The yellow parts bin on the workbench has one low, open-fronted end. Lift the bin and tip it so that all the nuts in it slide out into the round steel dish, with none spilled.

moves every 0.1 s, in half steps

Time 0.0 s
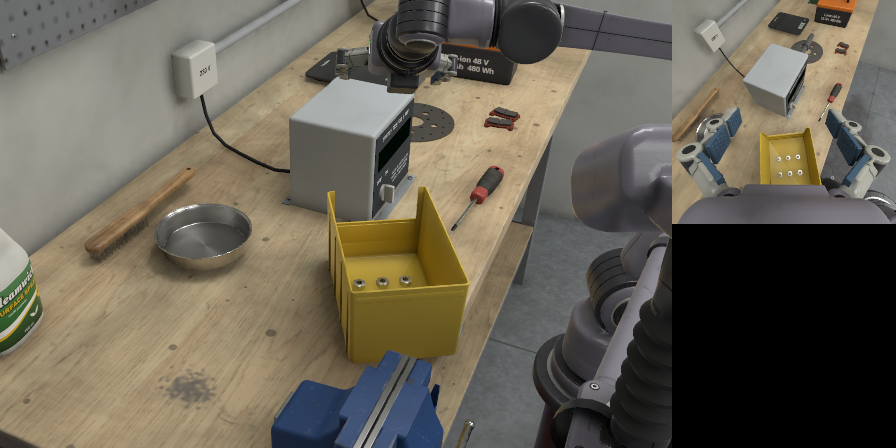C534 R523593477496559581600506501106

hold
R506510492497498499500
R516526478491498499494
R524544465487496498500
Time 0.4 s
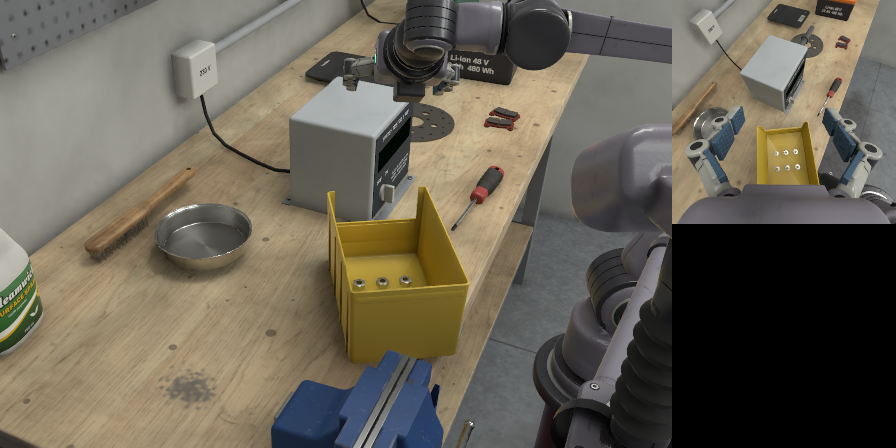C534 R525597474495562578600505502100

R534556455482494496485
R536562450479494494500
R537564448479494494481
R537564448480492496500
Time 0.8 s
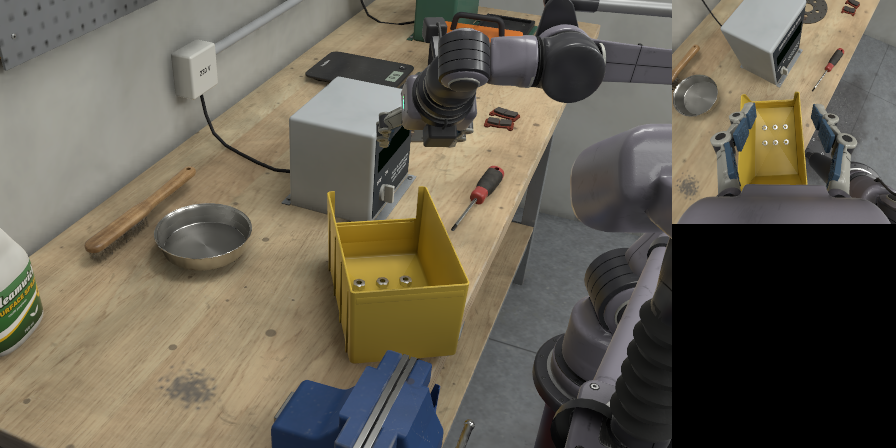C534 R533611463494573568600502506072

R537564448478492497495
R537562448477494495500
R537562448479494494500
R532554456482494496500
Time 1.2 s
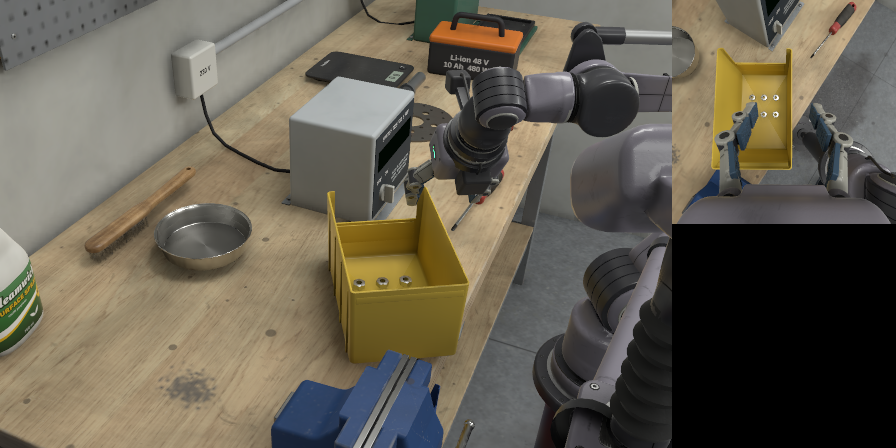C534 R541624451493583556599501512070

R525542466486496496500
R514524478491498497500
R506510492
hold
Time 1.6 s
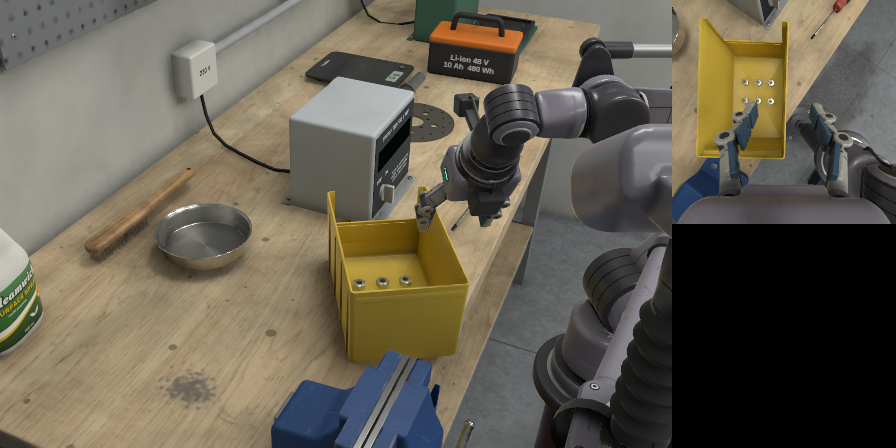C534 R544629448493586551599500513070

hold
R499502503
R499516511
R498534520
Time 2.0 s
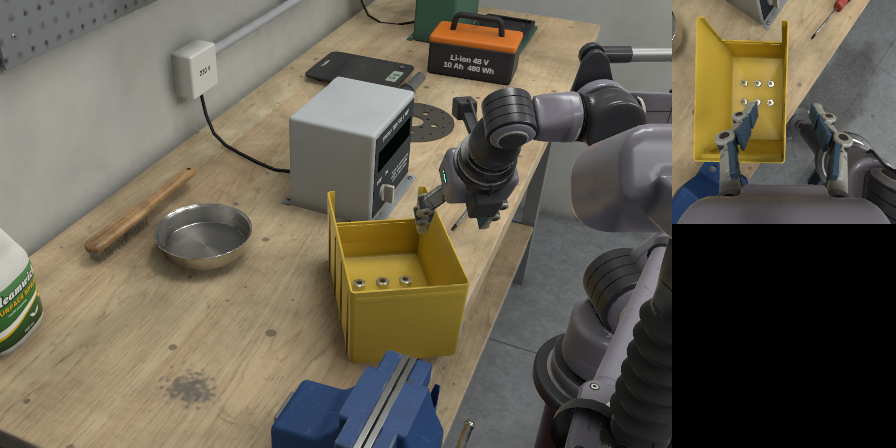C534 R544632449494586551599500513070

R498544526
R497548528
R499548528
R499548528500500500460
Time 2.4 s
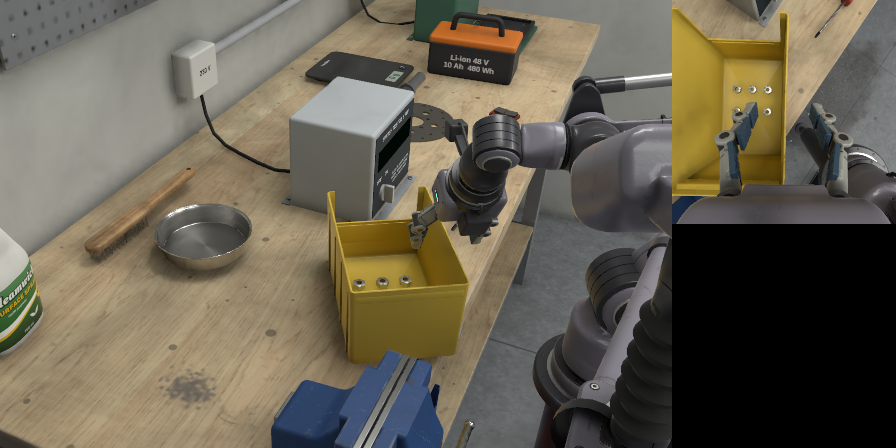C534 R544642455494586551599499513070

R498544526
R497538522
R498522513
hold
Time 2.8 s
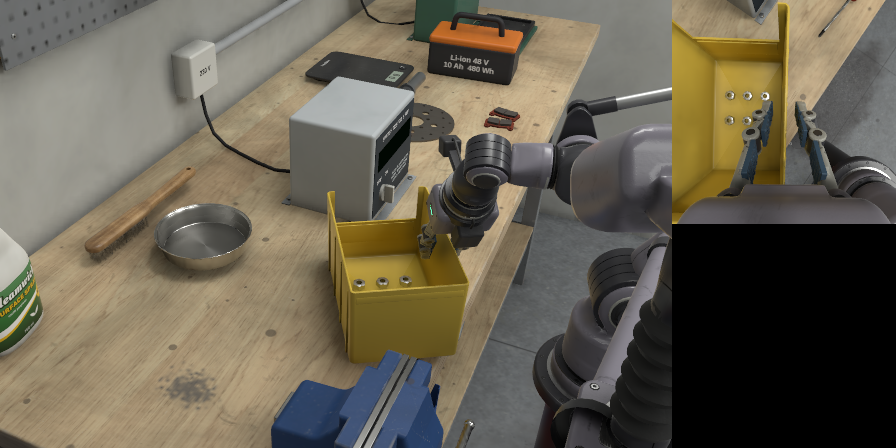C534 R543649459494586551599499513030

hold
R500500500501500502470
hold
hold
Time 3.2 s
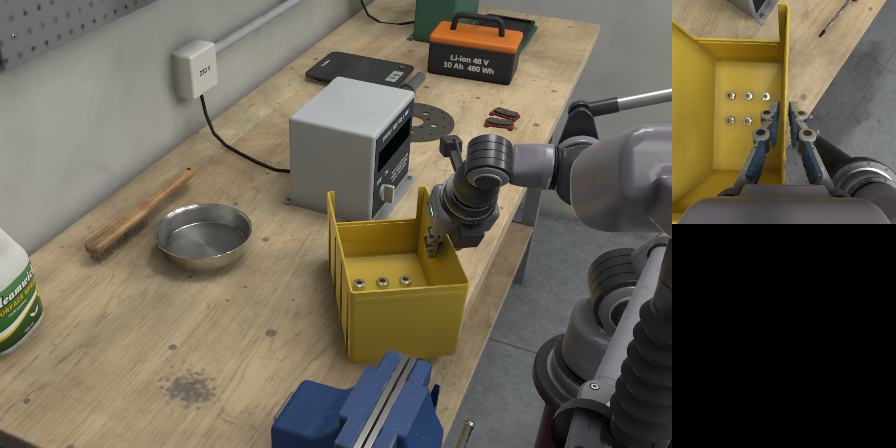C534 R543649459493586551599500513013

hold
hold
hold
R502496499
R502482499
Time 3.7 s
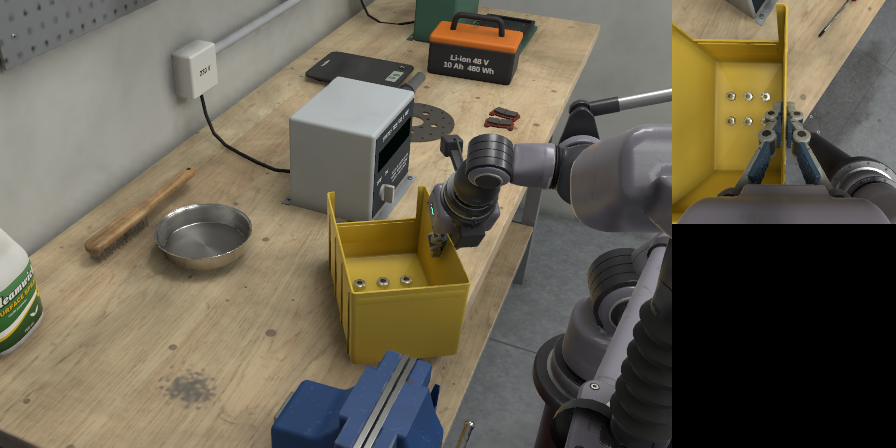C534 R543648459493586551599500513003

R500464500
R500446500
R500434500
R500436500
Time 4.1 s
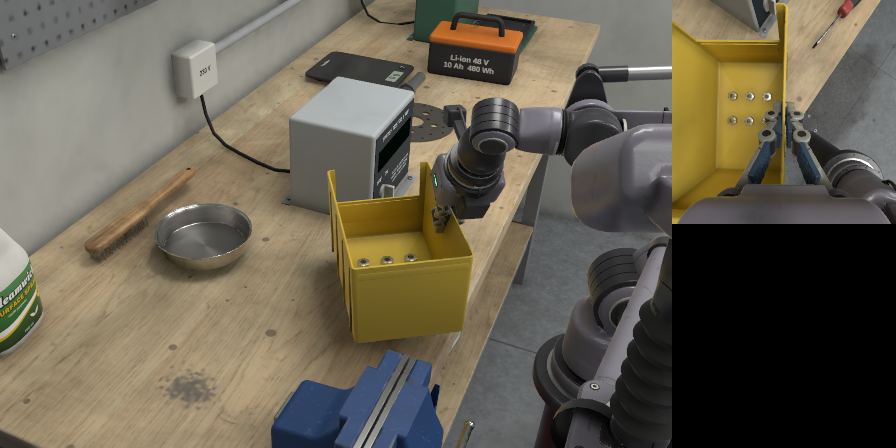C534 R543636459494586551599500513003

R500448500
R500470500
hold
hold
hold
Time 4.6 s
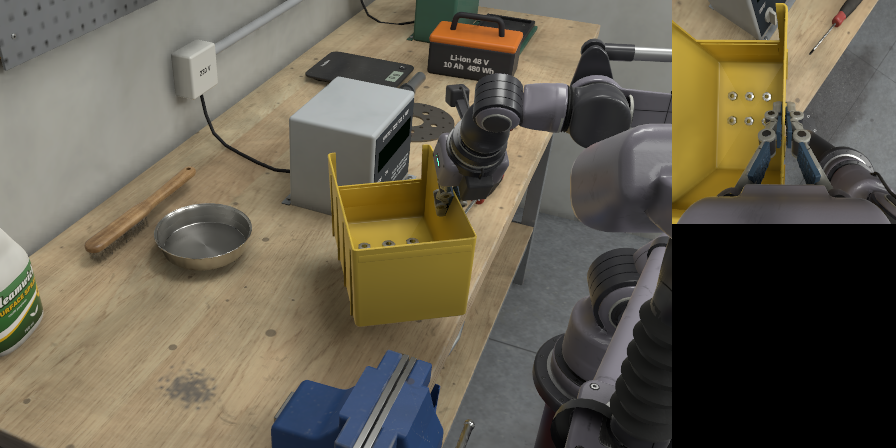C534 R543631459494586551599499513003

R489488497494508502500
R476480497486516503500
R466474499482522502500
R460470499480526503500
